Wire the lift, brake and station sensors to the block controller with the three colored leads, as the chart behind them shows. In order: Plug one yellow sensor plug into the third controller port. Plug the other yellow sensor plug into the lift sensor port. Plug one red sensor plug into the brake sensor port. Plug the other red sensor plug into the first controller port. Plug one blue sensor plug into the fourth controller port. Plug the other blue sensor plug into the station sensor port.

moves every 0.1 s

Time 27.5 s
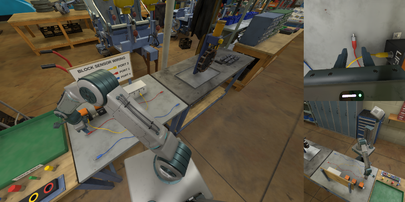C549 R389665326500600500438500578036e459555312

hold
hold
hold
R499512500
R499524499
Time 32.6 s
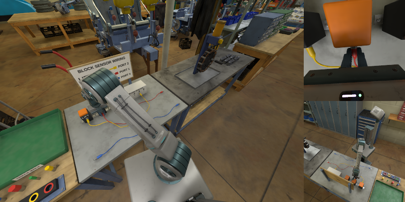C549 R405668360500600500581500559013e459557316

R493500509
R492500511
R493500510
hold
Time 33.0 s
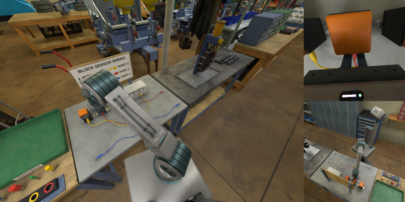C549 R403668363501600499581500559013e458559318

R498500502
R501500498
hold
hold
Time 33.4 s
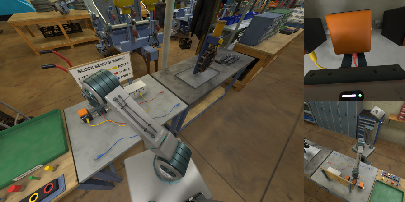C549 R404668362499600500580501559013e459558317

hold
R501500498500500499523
hold
R501499499
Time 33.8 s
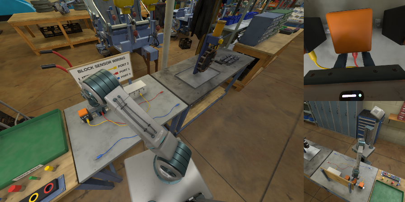C549 R404668362500600500580500559036e459558317

hold
R503494499
R506484498
R518477503500501500500
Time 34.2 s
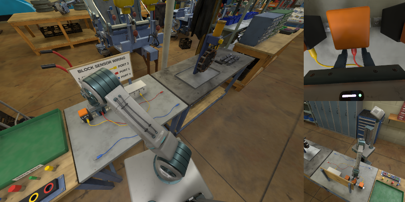C549 R405665361500600500580500559036e460556316

R536479515500504500500
R549486525500508500500
R553494531499513500500
R553499532499518500500
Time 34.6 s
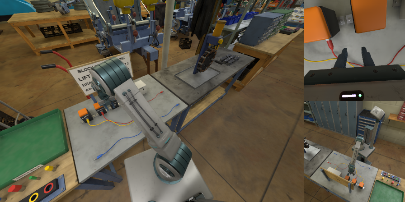C549 R423659370500600500587500550036e470548319

R553501533500521500500
R555502534500522500500
R555502533500523500500
R554501534500523500500
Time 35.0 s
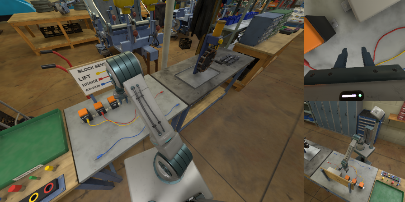C549 R446660385500600500598501519036e479546325

R553501533500523500500e513503514
R554501533500523499500
R554502533500523499500
R554502533500523500500
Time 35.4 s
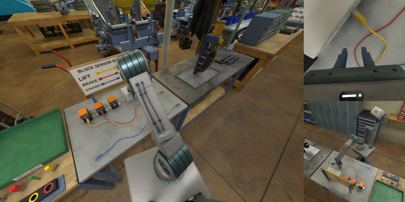C549 R470660400500600499599500484036e485548332

R554501533501522500500
R554501532500522500500
R554501532500523500500
R554502533500523500500
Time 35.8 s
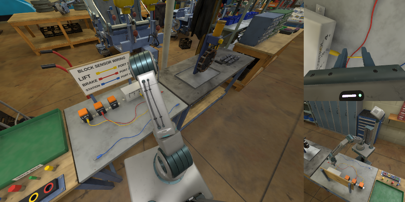C549 R493661414500600499587500451036e493553342

R553502533500522500500
R551502532501521500500
R548503529501518499500
R540506524500513499500
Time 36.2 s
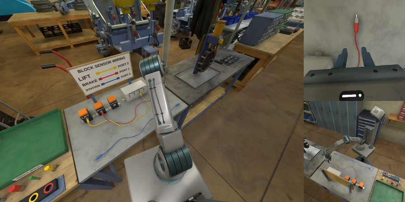C549 R514662428500600500568500427036e501562352

R529511517500508500500
R517511510501504500500
R507505504501502500500
hold
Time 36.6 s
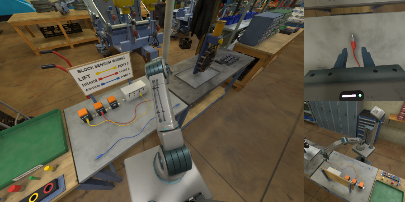C549 R523665433500600500562500421036e506567357

hold
hold
R499512501
R499525502
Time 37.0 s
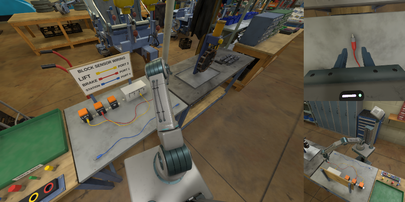C549 R523669434500600500562500421036e506568358

R499529502
R499523501
R499514499500500500500
R500507500
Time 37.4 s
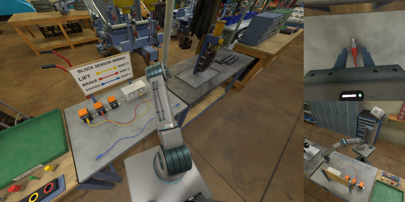C549 R522677434500600500562500421036e506574360

R500503500
hold
hold
R500499500500500500464
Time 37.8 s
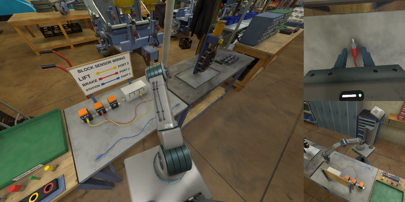C549 R522678434500600500562500421036e506574361

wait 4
R500500500
hold
hold
R501488499
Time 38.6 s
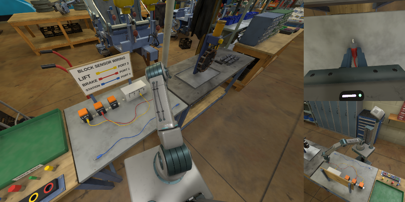C549 R523677434500600500562500421013e506574361

R500475498500498500500
R494464493500493500500
R487462487500487500500
R477469480500480500500e488471478
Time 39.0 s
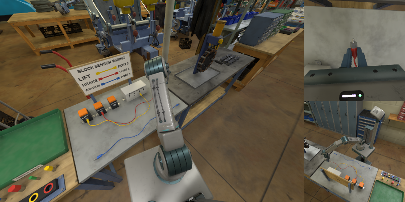C549 R519662430500600501572501431013e505564355

R468480475499475500500e485473477
R462490473499472499500
R461495472500471500500
R461499472500471500500
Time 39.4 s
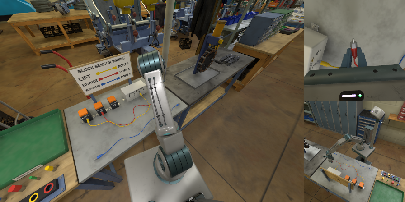C549 R503659418500600501594500467013e499554345

R461499472499471500500
R461500472499471500500
R461500472500471500500
R461500472500471500500
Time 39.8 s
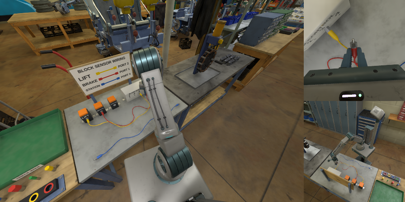C549 R486659405500600500599500511013e495547337

R460500472500471500500
R460501473499472500500
R459502475499473500500
R459507481500478500500
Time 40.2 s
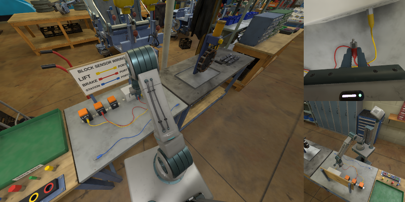C549 R469660394500600500587500550013e492544332

R461511490500484501500
R470514501500491501500
R482514509
R492509508
